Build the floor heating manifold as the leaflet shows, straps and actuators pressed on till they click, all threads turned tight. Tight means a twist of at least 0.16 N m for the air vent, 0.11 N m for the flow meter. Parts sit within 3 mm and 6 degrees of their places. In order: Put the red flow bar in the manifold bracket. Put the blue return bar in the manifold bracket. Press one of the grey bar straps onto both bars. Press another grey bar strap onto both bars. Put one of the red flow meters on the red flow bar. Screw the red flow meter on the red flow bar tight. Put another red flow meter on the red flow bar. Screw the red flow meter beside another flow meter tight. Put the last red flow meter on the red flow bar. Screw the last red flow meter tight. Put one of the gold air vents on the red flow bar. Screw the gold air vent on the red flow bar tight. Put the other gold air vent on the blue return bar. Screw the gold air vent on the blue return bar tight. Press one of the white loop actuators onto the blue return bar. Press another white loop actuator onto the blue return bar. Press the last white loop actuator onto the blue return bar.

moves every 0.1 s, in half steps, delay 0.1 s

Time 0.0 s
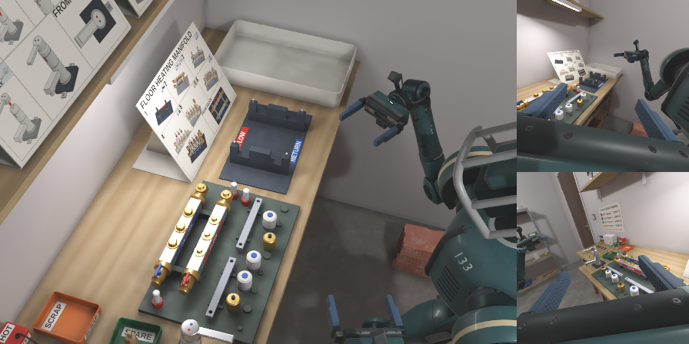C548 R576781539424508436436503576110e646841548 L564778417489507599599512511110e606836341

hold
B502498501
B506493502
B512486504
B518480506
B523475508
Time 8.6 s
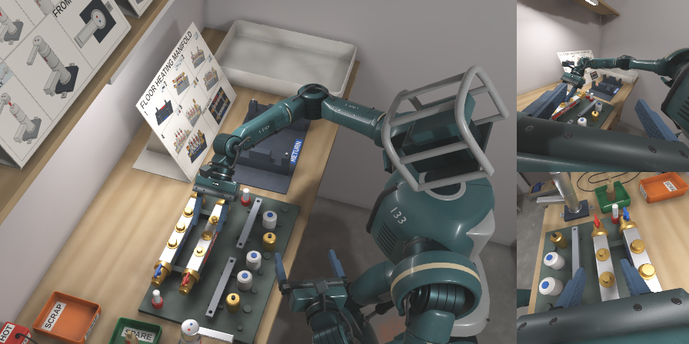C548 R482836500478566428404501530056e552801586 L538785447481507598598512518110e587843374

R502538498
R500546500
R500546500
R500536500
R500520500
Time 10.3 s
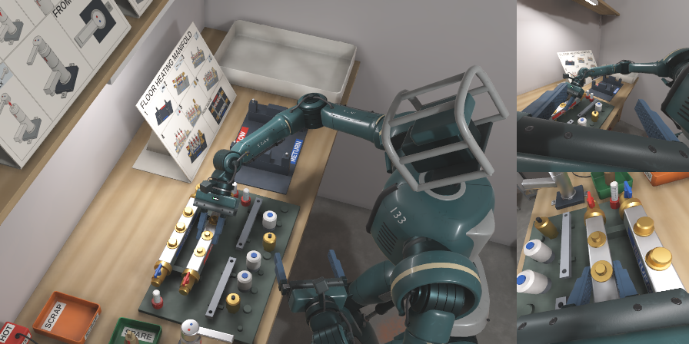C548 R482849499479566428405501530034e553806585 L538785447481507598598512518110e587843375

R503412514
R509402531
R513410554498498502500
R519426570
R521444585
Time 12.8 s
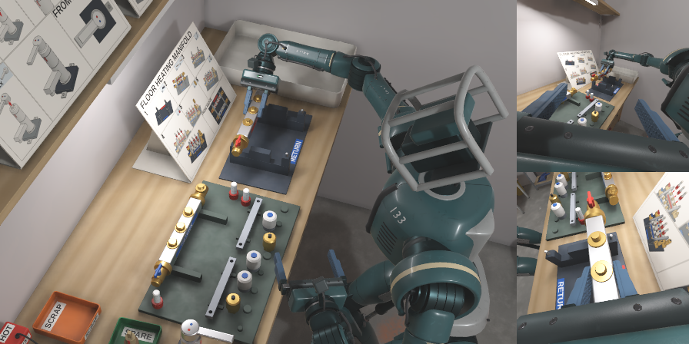C548 R511833605480565427404501527034e589793612 L538785447481507598598512518110e587843375

hold
hold
hold
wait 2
R500494498
hold
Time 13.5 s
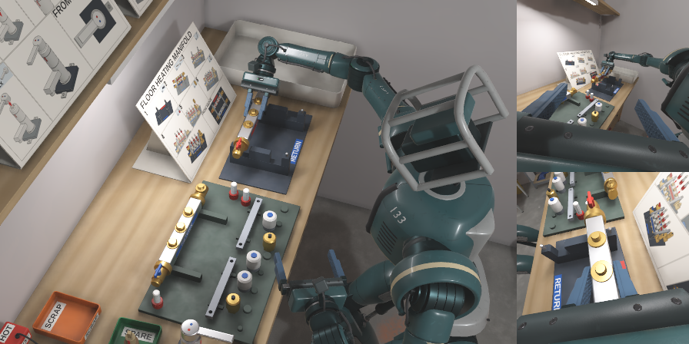C548 R511835606480566427404501527034e589794612 L538785447481507598598512518110e587843375

R502494498
R502494500
hold
R500498500
R502514498500498502500
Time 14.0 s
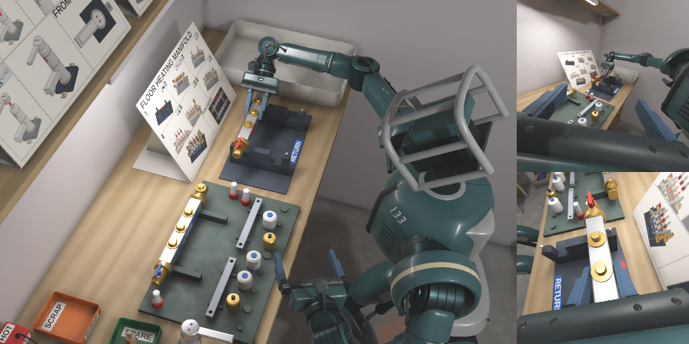C548 R511835606480566427404501527034e589794612 L538785447481507598598512518110e587843375

R504532498
R504538498
R502538500
R500532500
R502520500
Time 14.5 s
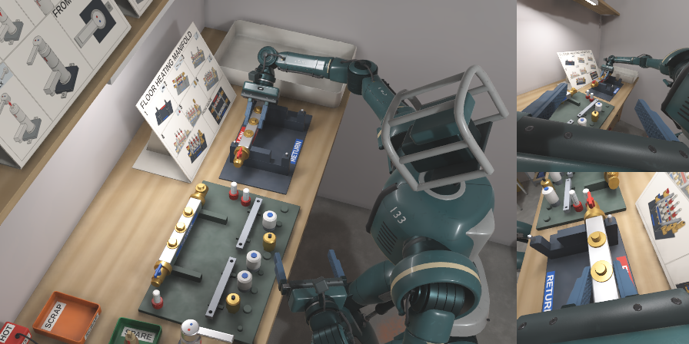C548 R511846605480565427404500527034e588797611 L538785447481507598598512518110e587843375

R502506502
hold
hold
R500496500500500500500
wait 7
R500496500500500500510
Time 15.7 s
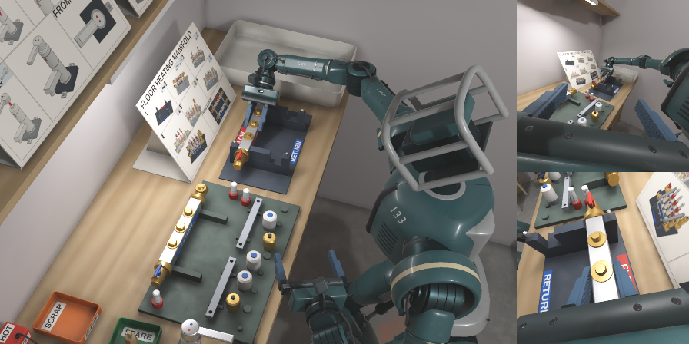C548 R511847605480565427404500527034e588797611 L538785447481507598598512518110e587843375

R500500500
hold
R502504500
hold
R500486498
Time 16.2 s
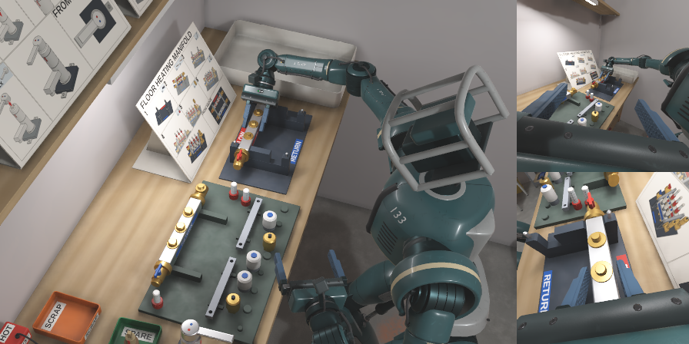C548 R511846605480565426404500527044e588797611 L538785447481507598598512518110e587843375

R498462496502500500512
R490444479
R481438454
R469450430
R461466415
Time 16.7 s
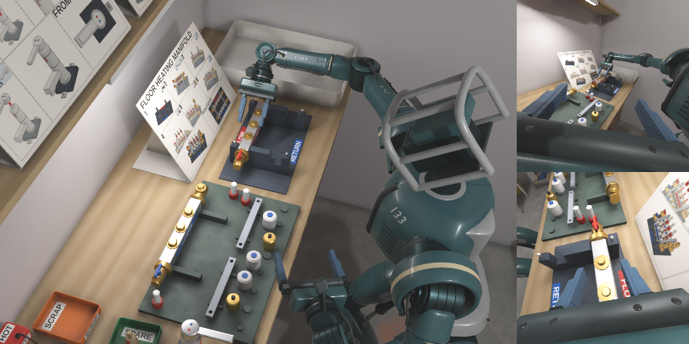C548 R508834598480566427404500527056e590794612 L538785447481507598598512518110e587843375

R457482407
R456492405
R457500407500502500500
R458504405
R458504405
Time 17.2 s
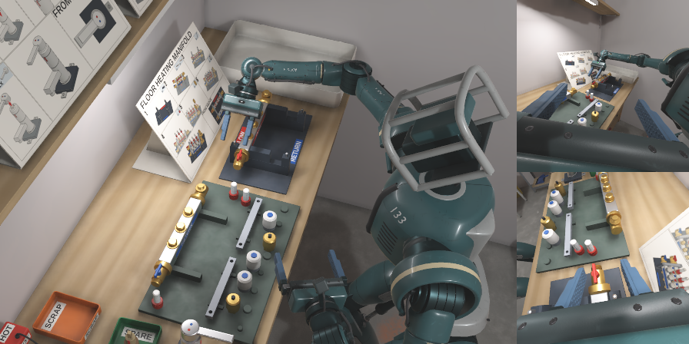C548 R495831570480566428404500527056e581796609 L538785447481507598598512518110e587843375

R456504405e452504477
R456504405
R456502405
R457504407500502500500
R457506407
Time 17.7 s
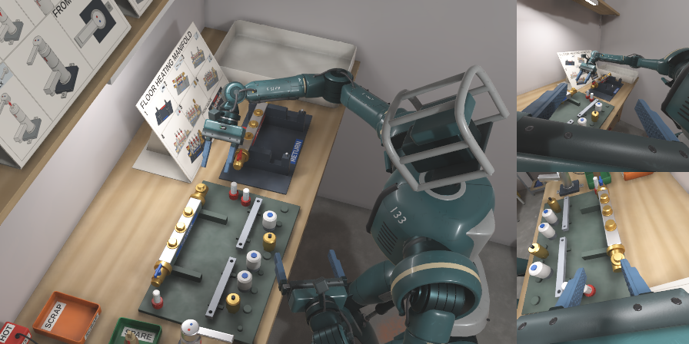C548 R483833544480566428404501528056e567798601 L538785447481507598598512518110e587843375

R457504407
R456504405
R455504407
R457504409
R462504418
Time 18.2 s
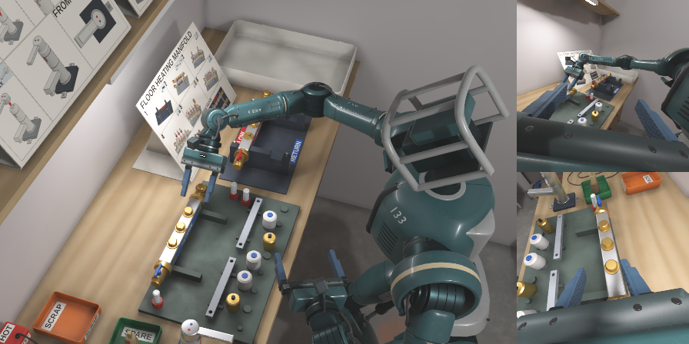C548 R471834518480566428404502528056e551800586 L538785447481507598598512518110e587843375

R467504428502502500500
R474510445
R482520462
R492518481
R497508494
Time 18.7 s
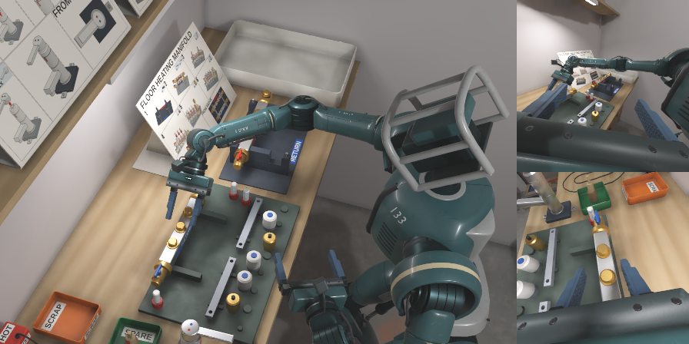C548 R465838504480567428404502529056e544801575 L538785447481507598598512518110e587843375

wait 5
R500502502
hold
hold
R500502500
R500518502
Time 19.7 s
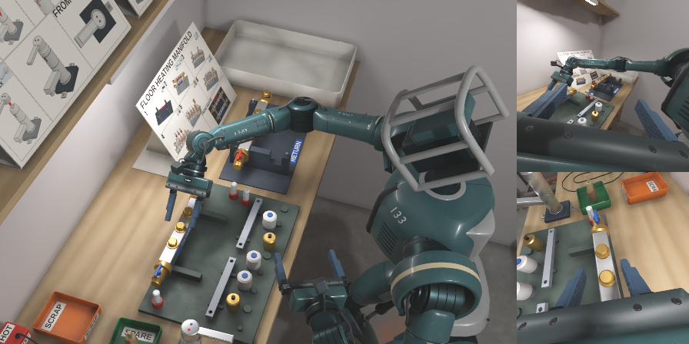C548 R464838505479567428404501529056e544801575 L538785447481507598598512518110e587843375

R500536502
R500542500
R500538500
R500530500
R500522500
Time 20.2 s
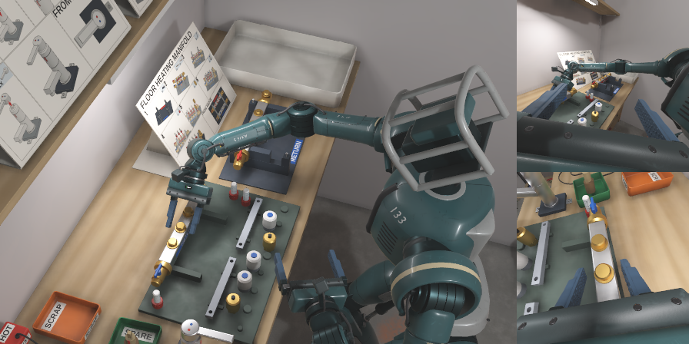C548 R464847505479567428404502529056e545806573 L538785447481507598598512518110e587843375

hold
hold
R500500500498502500460
R500500500498500500460
R500500500500500500460
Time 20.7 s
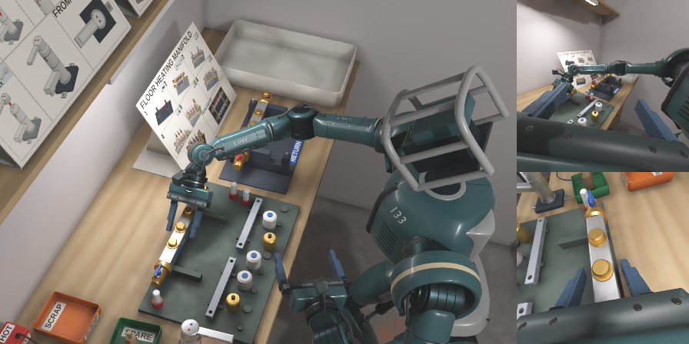C548 R465850505479566428404502529056e545807573 L538785447481507598598512518110e587843375

hold
hold
hold
R500500500500500500460
R500500500500500500460
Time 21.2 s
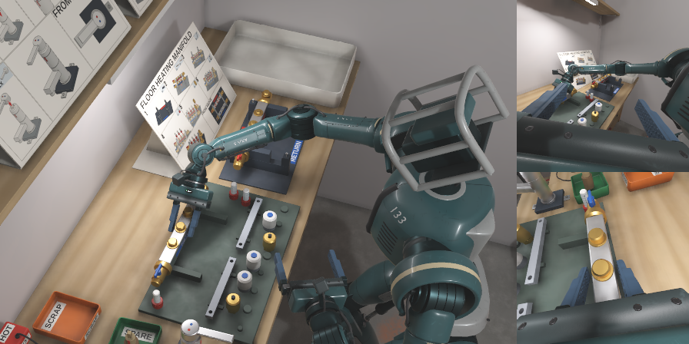C548 R464849505479566428404502529035e545807573 L538785447481507598598512518110e587843375

hold
hold
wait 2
R502474500e497480508
R504444504
R512414519
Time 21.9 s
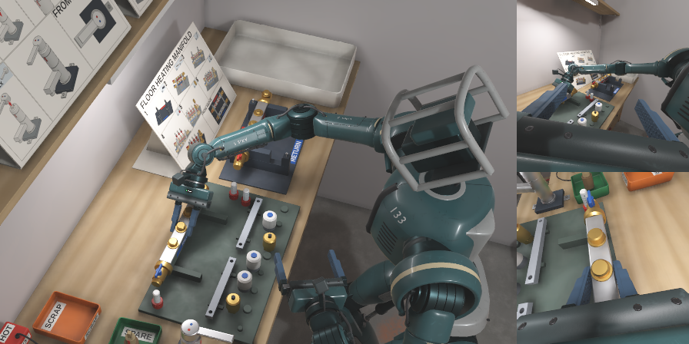C548 R465847505480567428404502529034e545803575 L538785447481507598598512518110e587843375

R528406539
R542420559
R553440570
R560458579498498500500
R562468583
